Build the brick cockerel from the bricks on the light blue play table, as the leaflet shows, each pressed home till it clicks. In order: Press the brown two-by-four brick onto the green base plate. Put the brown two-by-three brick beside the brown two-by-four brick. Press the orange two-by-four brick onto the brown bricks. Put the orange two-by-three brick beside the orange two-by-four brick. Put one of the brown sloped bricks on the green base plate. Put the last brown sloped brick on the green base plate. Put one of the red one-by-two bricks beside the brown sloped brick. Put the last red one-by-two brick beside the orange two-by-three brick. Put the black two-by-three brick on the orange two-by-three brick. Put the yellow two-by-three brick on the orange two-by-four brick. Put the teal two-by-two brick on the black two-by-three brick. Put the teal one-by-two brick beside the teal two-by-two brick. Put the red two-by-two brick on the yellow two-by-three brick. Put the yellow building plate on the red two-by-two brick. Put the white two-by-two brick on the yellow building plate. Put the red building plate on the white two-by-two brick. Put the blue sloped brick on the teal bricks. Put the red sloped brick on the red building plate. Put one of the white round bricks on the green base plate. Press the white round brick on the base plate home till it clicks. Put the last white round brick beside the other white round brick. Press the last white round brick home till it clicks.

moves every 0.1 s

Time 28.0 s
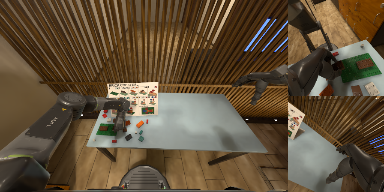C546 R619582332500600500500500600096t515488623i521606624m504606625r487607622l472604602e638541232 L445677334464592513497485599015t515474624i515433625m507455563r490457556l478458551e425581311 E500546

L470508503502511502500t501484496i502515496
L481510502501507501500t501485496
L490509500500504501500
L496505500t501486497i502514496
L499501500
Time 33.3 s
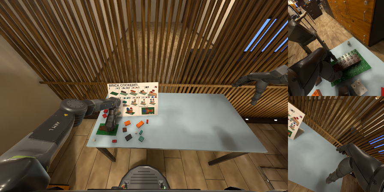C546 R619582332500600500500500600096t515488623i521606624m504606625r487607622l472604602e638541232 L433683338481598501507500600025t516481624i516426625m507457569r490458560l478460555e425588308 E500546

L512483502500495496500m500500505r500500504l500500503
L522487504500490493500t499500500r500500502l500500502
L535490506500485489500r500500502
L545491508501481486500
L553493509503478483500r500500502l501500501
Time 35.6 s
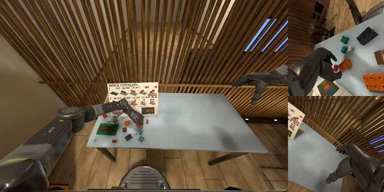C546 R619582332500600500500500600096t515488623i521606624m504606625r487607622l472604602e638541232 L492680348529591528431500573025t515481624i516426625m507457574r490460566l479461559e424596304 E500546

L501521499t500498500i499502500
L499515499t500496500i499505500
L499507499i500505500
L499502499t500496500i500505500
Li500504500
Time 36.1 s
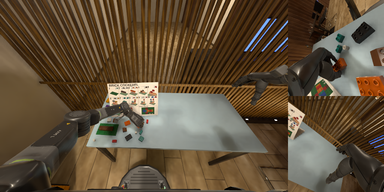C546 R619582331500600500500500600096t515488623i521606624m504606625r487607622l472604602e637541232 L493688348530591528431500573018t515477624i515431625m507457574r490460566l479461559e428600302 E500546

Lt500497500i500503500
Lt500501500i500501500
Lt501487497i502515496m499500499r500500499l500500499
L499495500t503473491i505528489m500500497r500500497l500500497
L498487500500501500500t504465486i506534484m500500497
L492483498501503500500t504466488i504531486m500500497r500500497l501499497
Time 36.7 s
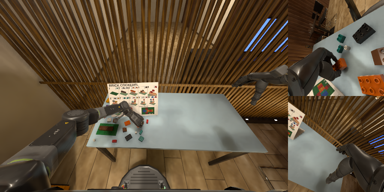C546 R619582331500600500500500600096t515488623i521606624m504606625r487607622l472604602e637541232 L492685348530591528432500573014t514474624i517435625m506457571r490460563l479461557e427599303 E500546

L482484496502506500500t505465486i504533484m500500497r500500497
L469486494503511499500t505467488i504532486m500500497l501499498
L457486492504516499500t504471490i504528489m500500497r500500497l500500498
L446487490506520499500t503476492i504523492m500500497l500500498
L439488489507522498500t503481495i500518494m500500497r500499497l500500498
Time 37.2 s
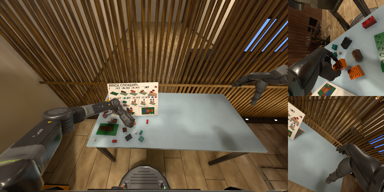C546 R619582331500600500500500600096t515488623i521606624m504606625r487607622l472604602e638541232 L473678344538589527452494588014t514475624i518435625m506457566r490460559l479460553e413593301 E500546

L434489488506523497500t505484496i498516495m500500497l500499498
L432490488506524497500t504486497i500513496m500499498r500499498
L433492489506524497500t502488497i501510497r500499498l500499499
L436494490505523496500m500499499l500499499
L444497491504520496500t500486496i502513496m500499499r500498499
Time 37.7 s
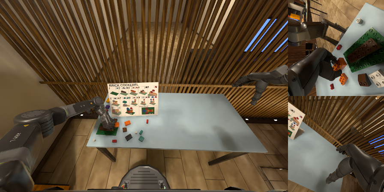C546 R619582332500600500500500600096t515488623i521606624m504606625r487607622l472604602e638541232 L441674338552583517489486598016t517475624i515434625m507456563r490458556l478458551e399588295 E500546

L454499492503517497500t501481495i503519494
L466504494503513498500t501476493i504523492
L479508496502508499500t501474492i504525491
L489509498
L496505499500501500500t501476492
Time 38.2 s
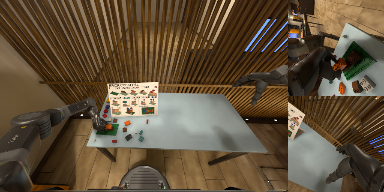C546 R619582332500600500500500600096t515488623i521606624m504606625r487607622l472604602e638541232 L429676336557581512505483598015t516474624i515434625m507455563r490457556l478458551e397588293 E500546

Lt501477493i504523492
Lt501479494i504521493
Lt501480495i504520494
Lt501481495i503519494
Lt501482495i502518494
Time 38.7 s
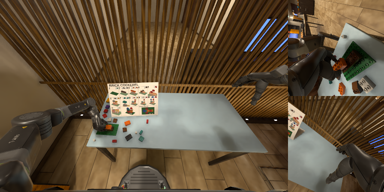C546 R619582332500600500500500600096t515488623i521606624m504606625r487607622l472604602e638541232 L429677336557581511505483598015t516475624i516434625m507455563r490457556l478458551e397589293 E500546

Lt501483496i502517495
Lt501484496i502516495
hold
Lt501485496
L499500500i502515496
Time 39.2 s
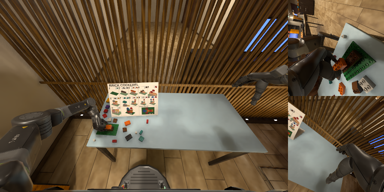C546 R619582332500600500500500600096t515488623i521606624m504606625r487607622l472604602e638541232 L429677336557581512505483598016t516475624i515434625m507455563r490457556l478458551e397589293 E500546

L500503501500500499500
L500506501t501484496
L500507501
L499505501
L500503500
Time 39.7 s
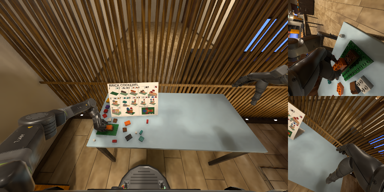C546 R619582332500600500500500600096t515488623i521606624m504606625r487607622l472604602e638541232 L429680337558581511505483598015t516475624i515434625m507455563r490457556l478458551e400591294 E500546

L501501499t500485496
L502500500
L503499501
L503499503499500501500
L502500504497500502500
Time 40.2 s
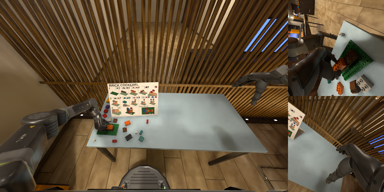C546 R619582332500600500500500600096t515488623i521606624m504606625r487607622l472604602e638541232 L431680338557582511505484599015t515475624i515434625m507455563r490457556l478458551e401591295 E500546

L502501504494500506500
L503501504492500509500
L504501503490501511500t502486497i502515496
L503502503490500511500
L502502502494500508500
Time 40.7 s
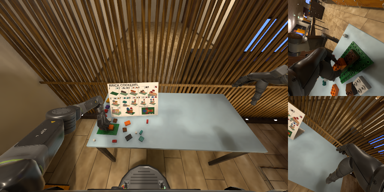C546 R619582332500600500500500600096t515488623i521606624m504606625r487607622l472604602e638541232 L432681339544590498506499600015t515475624i515434625m507455563r490457556l478458551e415594302 E500546

L500503500t502482495i503518494m500500501
L498506499t503471489i505529488r499500501l501501501
L497508499t505463484i507537482
R498499500 L496512499
L495515498i505538482r500500499l500500499
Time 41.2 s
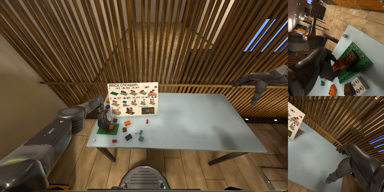C546 R619582332500600500500500600096t515488623i521606624m504606625r487607622l472604602e637541232 L431682340543590497506500600014t513473623i515433625m507455563r490457557l478459552e422596304 E500546

Lt506464485m500500499
L497509498t507467487i507535484e518509500
L499505499t506474491i505529489e497501500
L500501499t505480495i504523493l500499500e477493499
L499500499t504485496i502519494e476492498
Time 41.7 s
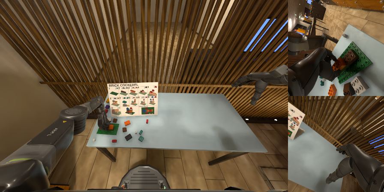C546 R618582332500600500500500600096t515488623i521606624m504606625r487607622l472604602e637541232 L431682340542591497506500600015t513474624i517433626m507455563r490457556l478458551e424597304 E500546

Lt502487497i500517495e489497499
Lt502488497i501514496
Lt503487497i502515496
Lt504482496i503518495
Lt502491498i502510498
Lt499500500i499500500
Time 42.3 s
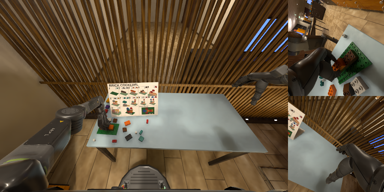C546 R619582332500600500500500600096t515488623i521606624m504606625r487607622l472604602e638541232 L431682339542591497506500600016t513475624i515433626m507455563r490457556l478458551e422596303 E500546

L499500499t500501500i500499500
Lt500502500i500499500
L499499500t500502500i500498500
Lt500502500i500498500
L499494500t501505500i500494499m500501504r500501504l501502502
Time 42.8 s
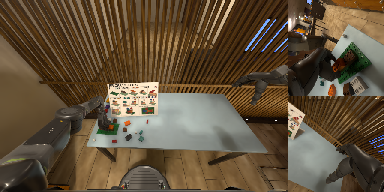C546 R619582332500600500500500600096t515488623i521606624m504606625r487607622l472604602e638541232 L431682339542591497506500600020t512478624i515430626m507455563r490457556l478458551e421595303 E500546

L499486499t502503500m500501506l500501502
L498473499i500497500m500500506r500503504l500501504
L499460499t502500500m500500506r500501505l500501503
L499447499m500500505r500501505l501502504
L500437499m500500504r500500504l501501503
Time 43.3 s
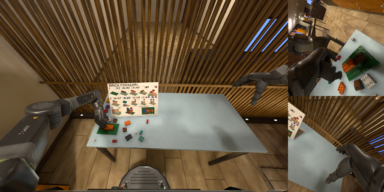C546 R619582332500600500500500600096t515488623i521606624m504606625r487607622l472604602e638541232 L431667340542591498506500600025t515480624i515425626m507456572r490460563l478460556e406584301 E500546

L500432498l501501504
L501430499r500500502l501500502
L500430499r500500501
L500431499
L499433499
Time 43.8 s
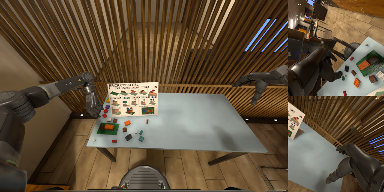C546 R619582332500600500500500600096t515488623i521606624m504606625r487607622l472604602e638541232 L431629339542591498506499600025t515480624i515425626m507456574r490460566l479461559e393566297 E500546

L499438499e493470498
L499447500e496475498
L500459499e498480500
L500474499e500486499
L499488499
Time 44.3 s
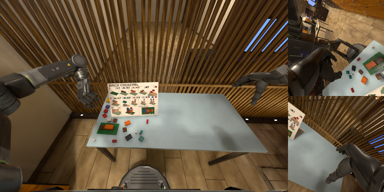C546 R619582332500600500500500600096t515488623i521606624m504606625r487607622l472604602e638541232 L431608339542591497506500600025t515480624i515425626m507456574r490460566l479461559e390554295 E500546

hold
L499500500
hold
hold
hold
L502500500501500499500
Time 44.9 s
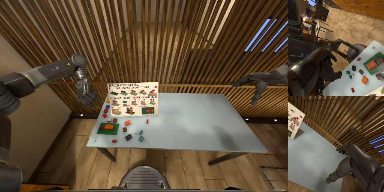C546 R619582332500600500500500600096t515488623i521606624m504606625r487607622l472604602e638541232 L431608339542591497506500600025t515480624i515425626m507456574r490460566l479461559e390554296 E500546

L505501502502500497500
L508501504503499494500
L511501505504498493500e499501500
L514502506505498491500e498500499
L517502508507498490500e499500500
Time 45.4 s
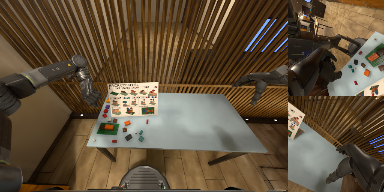C546 R619582332500600500500500600096t515488623i521606624m504606625r487607622l472604602e638541232 L437609342551586503504494600025t515480624i515425626m507456574r490460566l479461559e390554295 E500546

L520502510508497488500e498501499
L522500511508496487500e498500499
L524499512509495486500e498501499
L525498513509494486500e498501499
L527498514509492486500e497502497
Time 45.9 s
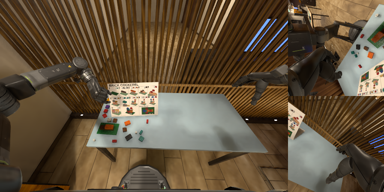C546 R619582332500600500500500600096t515488623i521606624m504606625r487607622l472604602e638541232 L451608350569569521492478597025t515480624i515425626m507456574r490460566l479461559e390555295 E500546

L527497513509490486500e496503497
L528495512508488485500e494503495
L528494511506487485500e495504495
L527494508504485486500e493504493
L526494506501482486500e492504492
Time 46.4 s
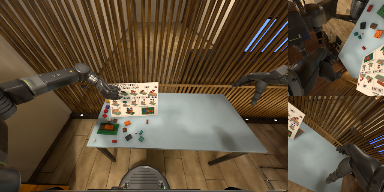C546 R619582332500600500500500600096t515488623i521606624m504606625r487607622l472604602e638541232 L465606357575549544465473590025t515480624i515425626m507456574r490460566l479461559e387556293 E500546

L524495503498481487500e490506489
L523495500495479487500e490506489
L521495496492478487500e490504489
L518496494489477487500e489504487
L514497493487476487500e489507486
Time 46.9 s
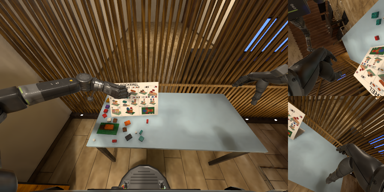C546 R619582332500600500500500600096t515488623i521606624m504606625r487607622l472604602e638542232 L476603357564540566430496571025t515480624i515425626m507456574r490460566l479461559e383558288 E500546

L510498494486474487500e490505487
L505500496486473488500
L498502500487472491500
L489503507489471494500
L478507517493470499500
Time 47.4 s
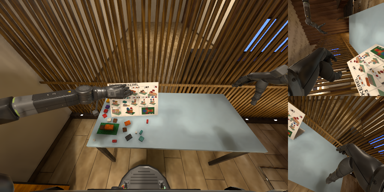C546 R619582332500600500500500600096t515488623i521606624m504606625r487607622l472604602e638541232 L475605359534549580406520528025t515480624i515425626m507456574r490460566l479461559e378561282 E500546

L465510529498469506500e498499497
L452512539502470515500e500501500
L444514541503475523500e503501504
L442513538502480528500e504500506
L443510533500485530500e505496508
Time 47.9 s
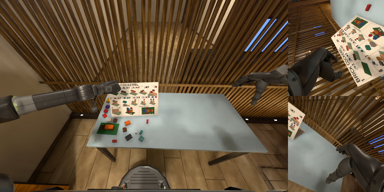C546 R619582332500600500500500600096t515488623i521606624m504606625r487607622l472604602e638541232 L448611377480548586402487485025t515480624i515425626m507456574r490460566l479461559e379560282 E500546

Re500499500 L446508526497490529500e505497508
L451507520493494528500e505497507
L454505515491497527500e507498509
L459506509488500525500e506497508
L464505504486503523500e507497509
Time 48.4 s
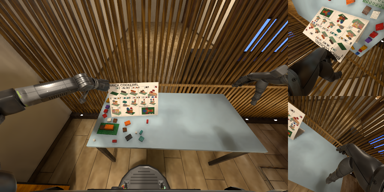C546 R619582332500600500500500600096t515488623i521606624m504606625r487607622l472604602e638541232 L423615385454544577420442485025t515480624i515425626m507456574r490460566l479461559e381559286 E500546

L469505500483505521500e508497510
L475504496482508518500e508497510
L481504493481511514500e506497507
L486503489480513511500e506497507
L491502487479515508500e507497508
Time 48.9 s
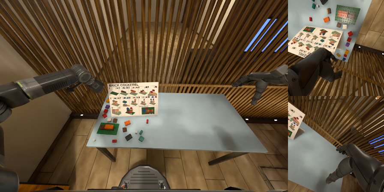C546 R619582332500600500500500600096t515488623i521606624m504606625r487607622l472604602e638541232 L413617382453554570437424516025t515480624i515425626m507456574r490460566l479461559e385557290 E500546

L495502484479517505500
L499502481478519501500
L504501478478520499500
L508499476479521496500
L511497474479522494500
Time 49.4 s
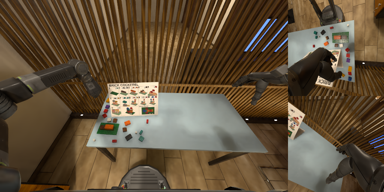C546 R619582332500600500500500600096t515488623i521606624m504606625r487607622l472604602e638541232 L416619370477579556453440565025t515480624i515425626m507456574r490460566l479461559e387556293 E500546

L512496472480522491500
L514494470480522489500
L514492469481522488500e503498502
L515490469483522487500e503497503
L513488471484520487500
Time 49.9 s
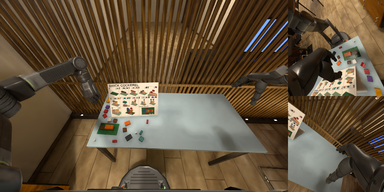C546 R619582332500600500500500600096t515488623i521606624m504606625r487607622l472604602e638541232 L425617354512595530476473593025t515480624i515425626m507456574r490460566l479461559e389557294 E500546

L511488473486518487500
L509487476488516488500
L507488479489514489500
L506489482491512490500e502498503
L505490485492510491500
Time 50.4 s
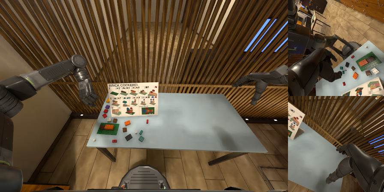C546 R619582332500600500500500600096t515488623i521606624m504606625r487607622l472604602e638541232 L430610343535593506498494600025t515480624i515425626m507456574r490460566l479461559e389557295 E500546

L503491488494508493500
L502492491496506494500
L501495494497504496500
hold
hold
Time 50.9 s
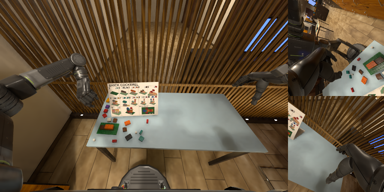C546 R619581332500600500500500600096t515488623i521606624m504606625r487607622l472604602e638541232 L431607339542591497506500600025t515480624i515425626m507456574r490460566l479461559e390556295 E500546

L500500499500501500500
hold
hold
L501500499500493501500
L503503500500486501500
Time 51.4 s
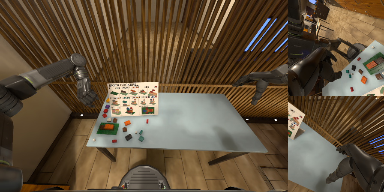C546 R619581331500600500500500600096t515488623i521606624m504606625r487607622l472604602e638541232 L432607339541591499501500600025t515480624i515425626m507456574r490460566l479461559e389557295 E500546

L506508500500479502500
L508513500500473503500e487503487
L511517500499465504500e484504483
L512521501499460504500e482507479
L514523502498459503500e483508478
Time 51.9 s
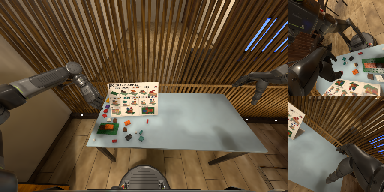C546 R619581332500600500500500600096t515488623i521606624m504606625r487607622l472604602e638541232 L436615341532593516454500589025t515480624i515425626m507456574r490460566l479461559e383559288 E500546

L514525503498458503500e485507480
L515525503497458503500e487505482
L515525503496457502500e489504484
L515525503496457502500e492503488
L514527503496457501500e495502492
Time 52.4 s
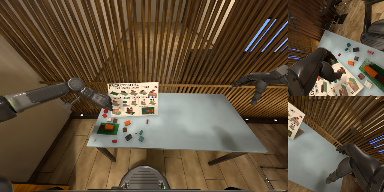C546 R619582332500600500500500600096t515488623i521606624m504606625r487607622l472604602e638541232 L443628343510596526406500535025t515480624i515425626m507456574r490460566l479461559e377562280 E500546

L514527504496458500500
L513525505496460500500e502494504
L512522504497464499500e506491510
L511518504498470499500e506491510
L510517502497473498500e506503508
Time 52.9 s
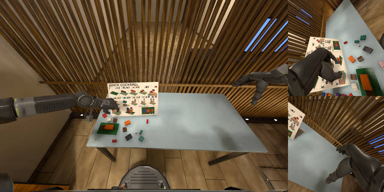C546 R619581332500600500500500600096t515488623i521606624m504606625r487607622l472604602e638541232 L449641345493598519406500467025t515480624i515425626m507456574r490460566l479461559e378559282 E500546

L509518502497473498500e504520503
L509519503497471498500e504536499
L509519505497469498500e505542497
L509522505498465497500e510544499
L511526506498460496500
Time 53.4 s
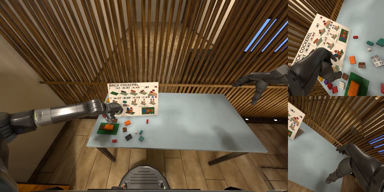C546 R619582332500600500500500600096t515488623i521606624m504606625r487607622l472604602e638541232 L455652346490599508436500423025t515480624i515425626m507456574r490460566l479461559e382575283 E500546

L512528506498458496500
L512528506499457496500
L512529506499457495500
L512530505500457495500e535538509
L510530504500460496500e536533508
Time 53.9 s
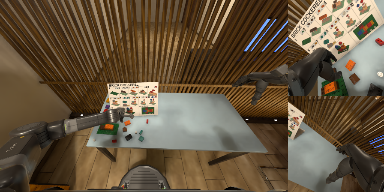C546 R619582332500600500500500600096t515488623i521606624m504606625r487607622l472604602e638541232 L461667349496600500505500400025t515480624i515425626m507456574r490460566l479461559e395596286 E500546

L509527503501465496500e535529506
L507523503501472497500
L506519502501479498500
L503512500501488499500
hold
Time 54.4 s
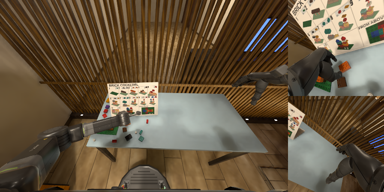C546 R619582332500600500500500600096t515488623i521606624m504606625r487607622l472604602e637541232 L464677350500600500542500409025t515480624i515425626m507456574r490460566l479461559e408607288 E500546

hold
L498499500500500500500
hold
hold
hold
hold
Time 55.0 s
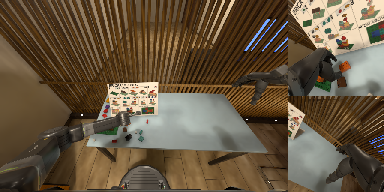C546 R619582332500600500500500600096t515488623i521606624m504606625r487607622l472604602e638541232 L464677350500600500542500409025t515480624i515425626m507456574r490460566l479461559e409608288 E500546

L503509503
L506519505499500500500
L506524504
L502522502t500498501i500504500
L500515500t500496501i500506500
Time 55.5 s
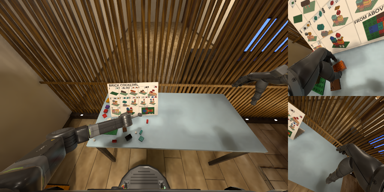C546 R619582332500600500500500600096t515488623i521606624m504606625r487607622l472604602e637541232 L466686351500600499542499409023t515480624i515427626m507456574r490460566l479461559e414611288 E500546

L499508499t500496500i500506500
Lt500495500i500505500
Lt500496499i500505499
Lt502482495i503518494m500500498r500500498l500500499
Lt503470489i505530488m500500497r500500497l500500497
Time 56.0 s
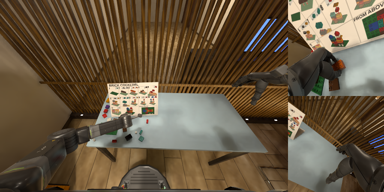C546 R619582332500600500500500600096t515488623i521606624m504606625r487607622l472604602e638541232 L466687351500600500542500409015t515475624i516434625m507456573r490460565l479461558e415612287 E500546

Lt503467488i505531487m500500497r500500497
L499494500i503531486m500500497r500500497l501499497
L499486500t506465485i500535483m500500497r500500497e493492504
L493477499500502499500t508467486i502533485m500500497r500500497l501499498
L483472498499504498500t508471490i504528489m500500497r500500497l500500498
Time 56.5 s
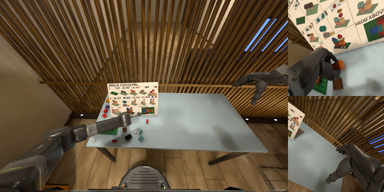C546 R619582332500600500500500600096t515488623i521606624m504606625r487607622l472604602e637541232 L465681351501600500541499409014t514473624i517434625m507456568r490460560l479460554e411609288 E500546

L470471496498508496500t506476492i502524491m500500497l500500498
L455471494497512494500t504480494i502520494m500500497r500499497l500500498
L443476491496516493500t501485496i502514496m500500497l500499498
L435480490495518492500t500488497i502511497m500499498e442457469
L434487489495519492500t500491498i502510498r500499499l500499499e451456469
